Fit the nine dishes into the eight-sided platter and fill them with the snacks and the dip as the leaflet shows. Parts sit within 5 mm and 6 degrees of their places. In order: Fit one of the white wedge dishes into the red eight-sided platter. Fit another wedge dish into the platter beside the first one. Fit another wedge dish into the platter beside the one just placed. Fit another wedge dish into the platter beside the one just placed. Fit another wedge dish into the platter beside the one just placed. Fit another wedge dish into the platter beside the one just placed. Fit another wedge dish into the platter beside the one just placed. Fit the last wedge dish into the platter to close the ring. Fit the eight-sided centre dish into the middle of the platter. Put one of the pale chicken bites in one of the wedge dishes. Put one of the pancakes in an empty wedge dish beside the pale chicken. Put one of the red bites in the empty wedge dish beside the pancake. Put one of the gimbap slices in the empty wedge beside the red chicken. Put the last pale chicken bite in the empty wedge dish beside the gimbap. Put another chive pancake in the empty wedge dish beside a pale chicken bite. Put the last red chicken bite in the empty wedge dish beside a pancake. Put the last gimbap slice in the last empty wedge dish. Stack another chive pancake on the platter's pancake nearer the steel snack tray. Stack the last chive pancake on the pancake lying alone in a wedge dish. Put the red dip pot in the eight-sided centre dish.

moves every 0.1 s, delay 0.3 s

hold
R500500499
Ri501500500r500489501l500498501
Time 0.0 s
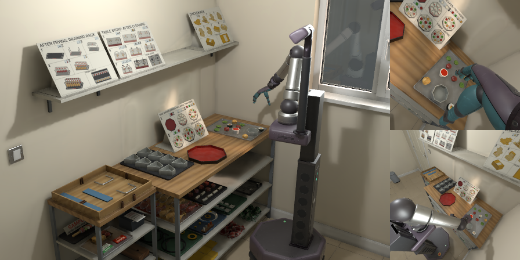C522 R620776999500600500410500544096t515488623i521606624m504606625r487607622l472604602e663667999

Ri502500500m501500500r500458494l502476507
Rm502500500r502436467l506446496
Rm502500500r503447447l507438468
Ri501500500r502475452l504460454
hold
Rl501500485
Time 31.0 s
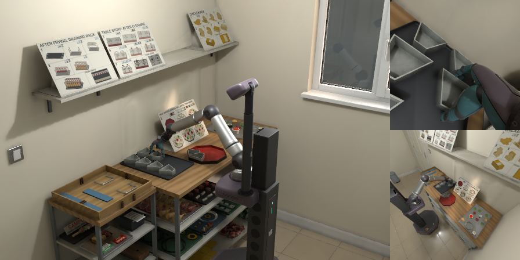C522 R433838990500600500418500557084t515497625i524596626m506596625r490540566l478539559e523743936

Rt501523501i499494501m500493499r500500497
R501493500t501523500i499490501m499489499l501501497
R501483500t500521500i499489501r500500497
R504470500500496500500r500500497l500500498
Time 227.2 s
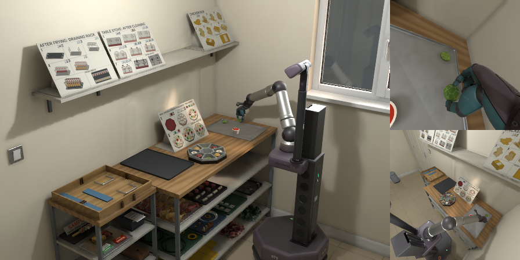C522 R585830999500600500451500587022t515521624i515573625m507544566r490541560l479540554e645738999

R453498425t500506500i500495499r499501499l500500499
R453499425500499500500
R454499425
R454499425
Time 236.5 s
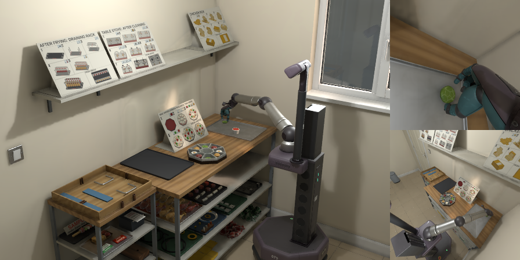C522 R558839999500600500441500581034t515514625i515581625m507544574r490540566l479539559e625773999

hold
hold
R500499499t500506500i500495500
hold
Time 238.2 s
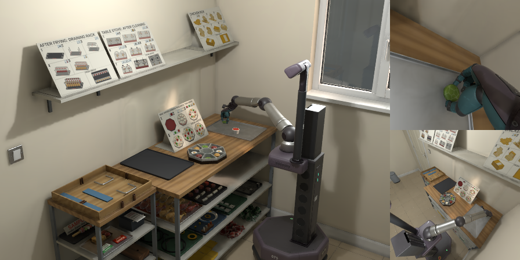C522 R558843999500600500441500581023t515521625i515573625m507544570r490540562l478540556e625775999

R500466453500482500500
R500479433500476500500
R500491418500472500500m500500499r500501499l500500499
R499496412500470500500
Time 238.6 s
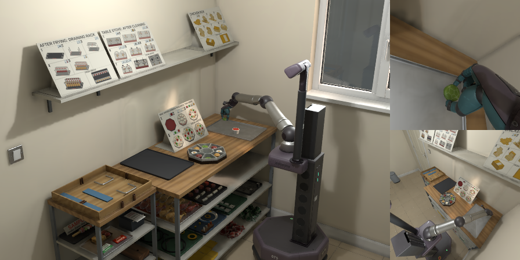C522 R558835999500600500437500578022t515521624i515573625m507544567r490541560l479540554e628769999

R499498410500469500500
R497499410500469500500
R495500410499469500500
R491500410499469500500
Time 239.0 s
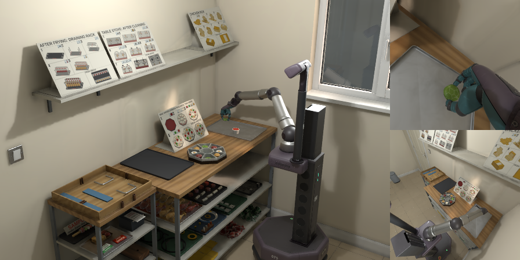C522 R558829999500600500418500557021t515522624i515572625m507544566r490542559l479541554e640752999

R487500411499469500500
R484500412499469500500e510496497
R480499413499469500500e503500500
R478500414499469500500e497502502
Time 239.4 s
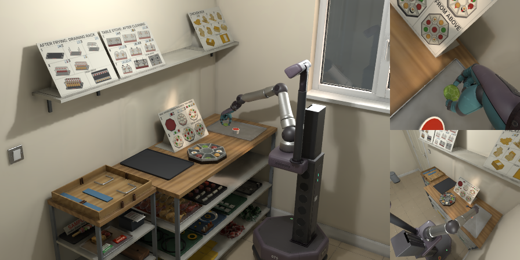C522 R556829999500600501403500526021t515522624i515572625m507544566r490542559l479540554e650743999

R476499414499469500500e490504503
R476500414499469500500
R476500414499469500500
R476500415500470500500
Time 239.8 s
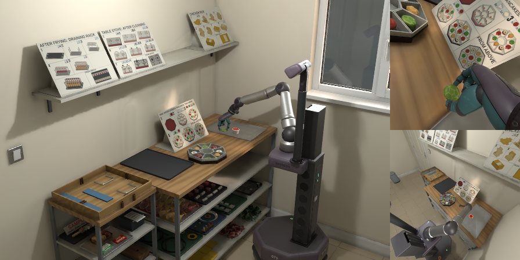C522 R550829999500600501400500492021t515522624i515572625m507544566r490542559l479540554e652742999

R476499415500470500500
R476499415500470500500
R476499415499469500500
R476499415499469500500
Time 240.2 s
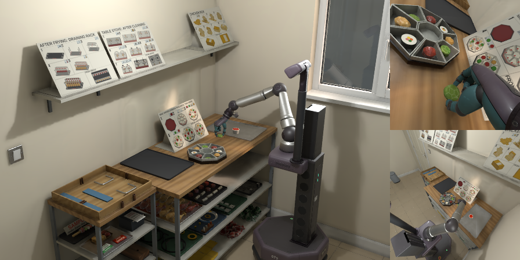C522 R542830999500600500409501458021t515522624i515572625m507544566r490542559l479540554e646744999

R476499415499470500500
R477500416500470500500
R478500420500472500500
R479499426499474501500
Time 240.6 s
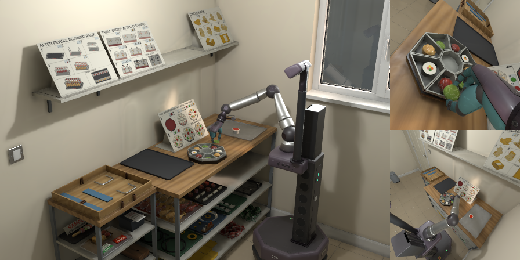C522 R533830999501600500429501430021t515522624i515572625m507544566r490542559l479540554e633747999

R482500435499478501500
R485502445499482501500
R490506458500487500500
R493509471500491500500
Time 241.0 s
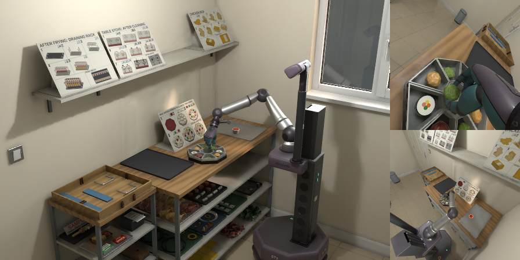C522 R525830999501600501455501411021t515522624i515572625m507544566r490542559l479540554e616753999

R497508484
Rt500505499i501494499
hold
hold
